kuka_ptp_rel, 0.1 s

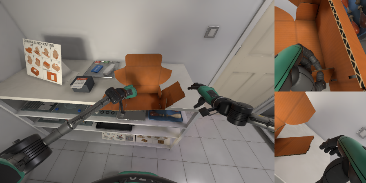R joints 19 85 -44 126 -5 -30 85, 479 -281 1019, 48 7 -87, 86 16 49, 90, tips 15 -6 124, 21 100 126, 4 99 125, -12 100 122, -28 99 105. L joints 29 31 -46 101 18 -48 -27, 552 87 936, 61 27 -74, -42 91 -1, 0, tips 17 -40 106, 19 -54 108, 6 -46 61, -10 -43 56, -22 -42 51. Torso joints 365. Base. Head 3 43. Camera 93 5 1426, 71 4 -70, 6 -100 0

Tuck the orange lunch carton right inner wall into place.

R: PTP_REL {A1 -3.90, A2 -1.50, A3 0.05, A4 -1.21, A5 -13.03, A6 -2.00, A7 9.56}
R: GRIP(89.8)
